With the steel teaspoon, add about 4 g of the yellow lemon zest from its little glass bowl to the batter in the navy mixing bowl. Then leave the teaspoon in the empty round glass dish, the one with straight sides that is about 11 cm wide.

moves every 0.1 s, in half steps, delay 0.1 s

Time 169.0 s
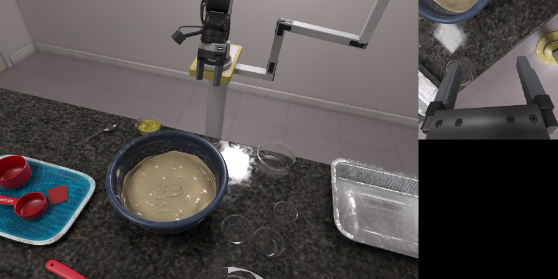C545 R505605411492592460443528577068

hold
R490504500503508500500
R474512501506522501500
R457520501510538500500
R443524503512550499500
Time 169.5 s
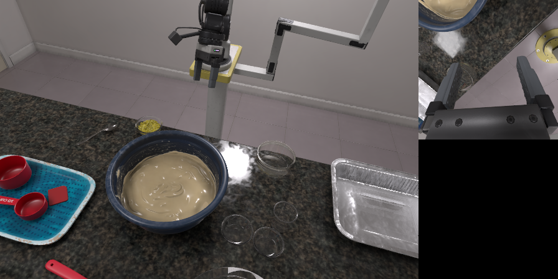C545 R500607411486593466455525586068

R435528502513556501500
R432530504514560502500
R429530503516562501500
R430530505516562501500
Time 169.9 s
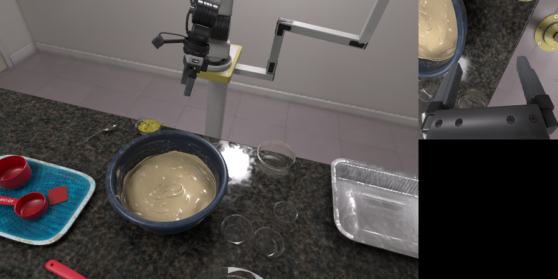C545 R488612412476595481489517598068

R432532504516562501500
R432530504516562501500
R432530504516562501500
R435530504514562502500
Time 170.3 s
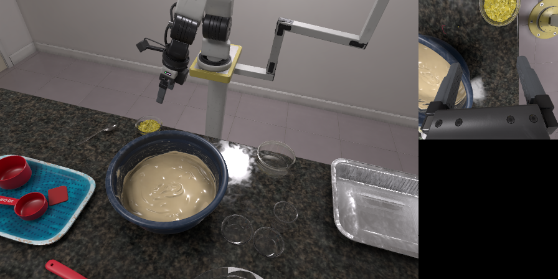C545 R472620413472596507538504592068

R436530503514562502500
R436530503516562501500
R436530503516562501500
R437528505516562501500
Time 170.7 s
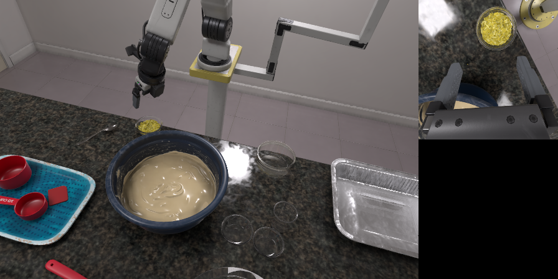C545 R460625414478594526571497571068

R437528505516562501500
R438530502516562501500
R438530502516560501500
R440528501516560501492
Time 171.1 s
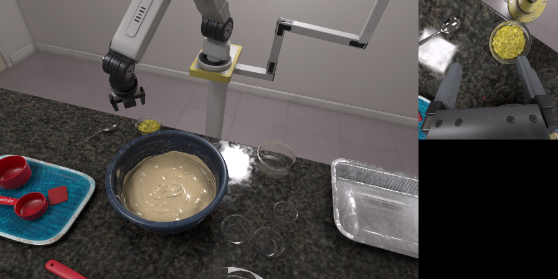C545 R445632415496589545596491527068

R440528501514562502500
R438530499514562502485
R438530499516562501500
R440528498516560501492
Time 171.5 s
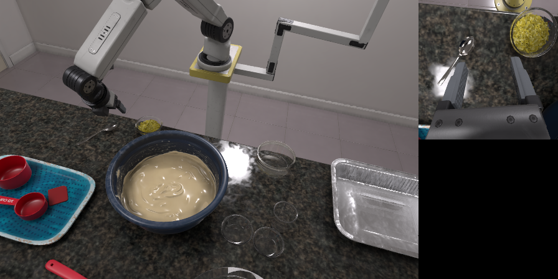C545 R433638415517584552598492481053

R442528497516560501500
R441530495514562502493
R444534498513556501500
R452540497510548500492
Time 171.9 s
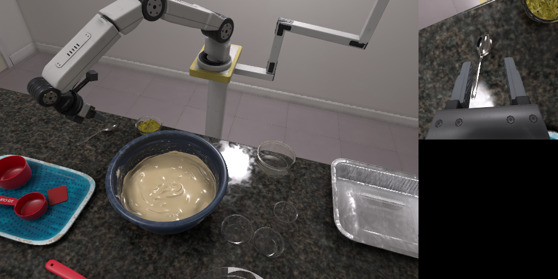C545 R421644414538578549581497441038

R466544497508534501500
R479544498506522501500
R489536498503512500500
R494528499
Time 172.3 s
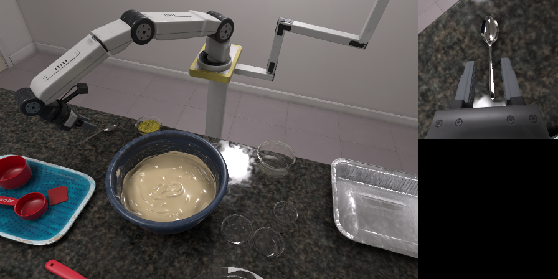C545 R415653414547576544569500427030

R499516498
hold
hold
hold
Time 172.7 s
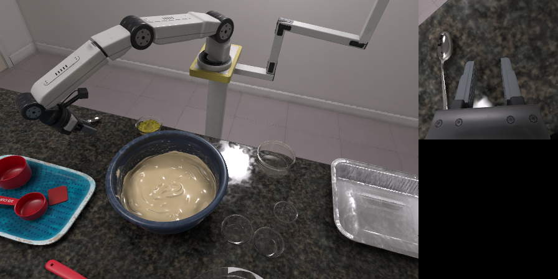C545 R415655414547576544568500427030

R497500502498500501500
R476502514496506505500
R454502528493512507500
R434502542491518511500
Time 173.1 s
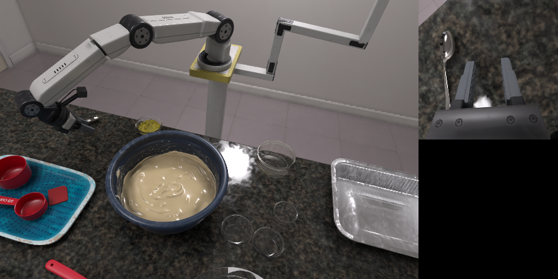C545 R410655416546579540565500424030

R426502545489520512500
R439502538491516511500
R458502524496510508500
R479502512498506504500
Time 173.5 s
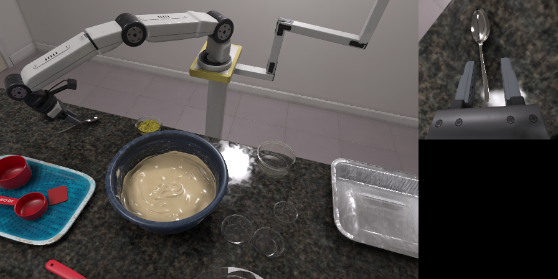C545 R399655423544584531557500418030

hold
hold
hold
hold
R504510502500500500493
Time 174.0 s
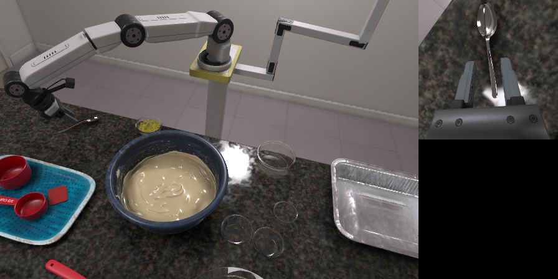C545 R397656425544585529555500417030

R507522503500502500491
R507528503
R504528502500502500500
R501522502
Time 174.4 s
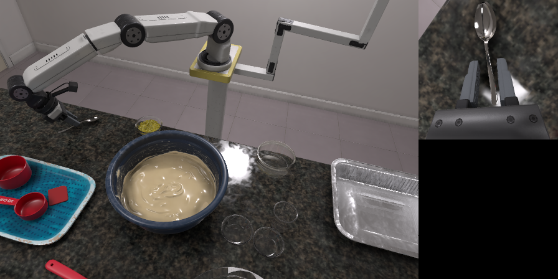C545 R399661425545585529554500416021

R500514500
R500506500
hold
R500500500500500500479
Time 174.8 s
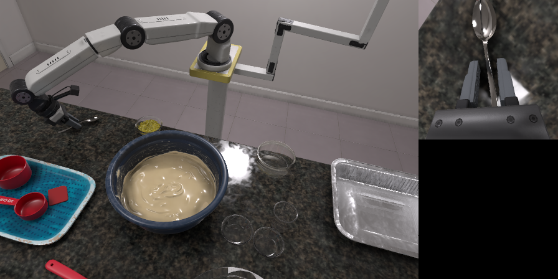C545 R399663425545585529554500416021

hold
hold
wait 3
R500484500
R500466500
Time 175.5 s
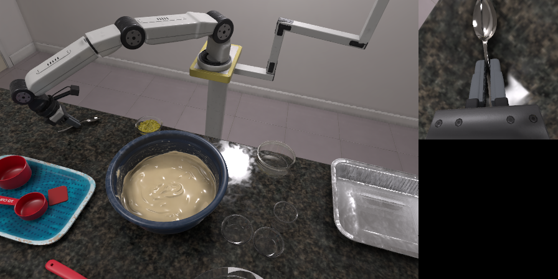C545 R399663425545585529554500416005

R503454498500496500500
R509454496499490498500
R519462489497482500500
R527474483494476499500
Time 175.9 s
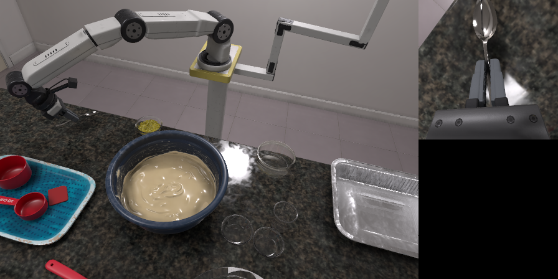C545 R400654425544585530558499419005

R534486479492468499500
R538492478492464499500
R542496480492462499500
R542496480490464500500
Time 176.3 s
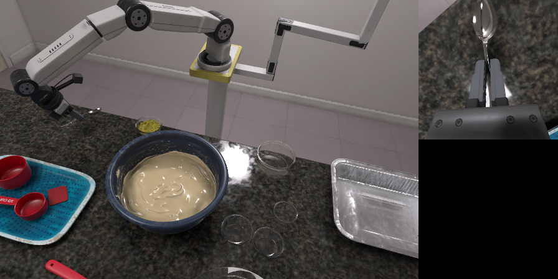C545 R406651421538586534573495432005

R543496482490464500500
R543494482492462499500
R545494483492462499500
R544494486492462499500
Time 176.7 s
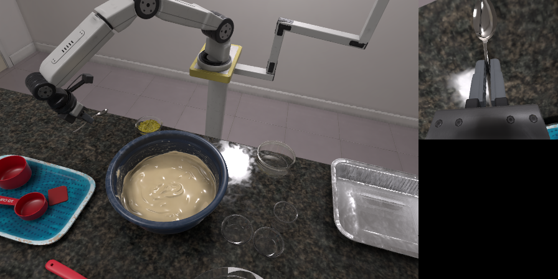C545 R415650417528588537588491454005

R546494489492464499500
R548494488492462499500
R547494491490462500500
R547494491492462499500
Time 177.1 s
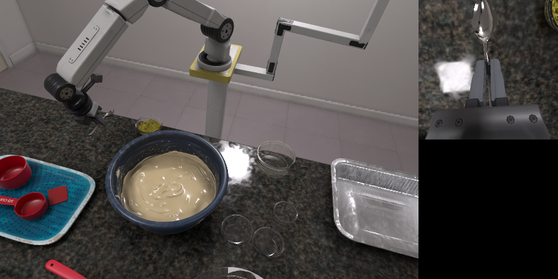C545 R426649414517591538598488484005

R547494494492464499500
R547494497492464499500
R546494499492464499500
R548494498492462499500
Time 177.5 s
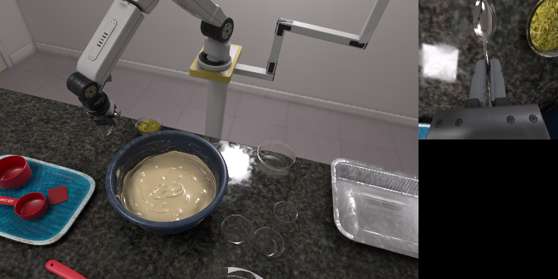C545 R436648413508593535598487512005

R547494501490462500500
R548494503490462500500
R547494504492462499500
R543494506492462499500
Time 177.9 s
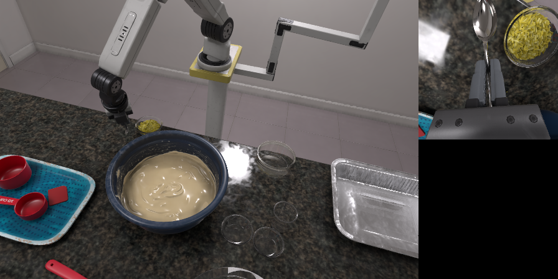C545 R446646413500595530591488539005

R542494507492464499500
R543494509492464499500
R541494510492462499500
R540496511492462499500
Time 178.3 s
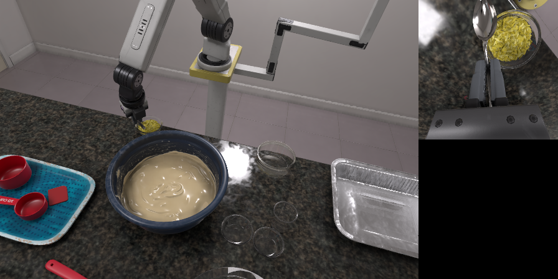C545 R455645415493597523578490562005

R539496514492464499500
R539496514492464499500
R538496515492462499500
R536496516492462499500
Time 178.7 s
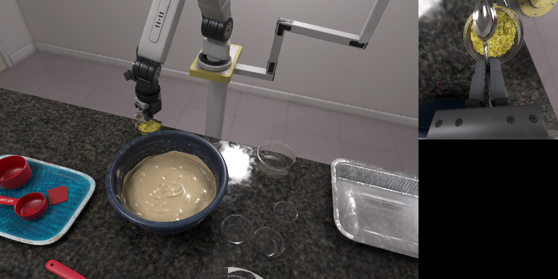C545 R463644417489598515558494581005

R532496514492466499500
R525498512493472500500
R519498509494480499500
R512500506497488500500
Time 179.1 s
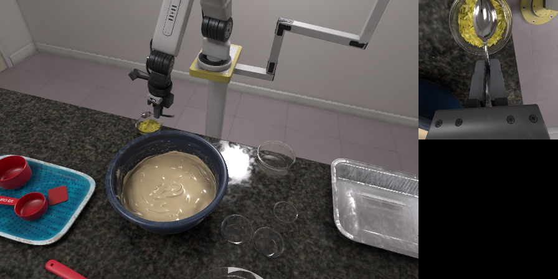C545 R469644420487599506537499593005

R505500504
R501500502500498500500
hold
hold
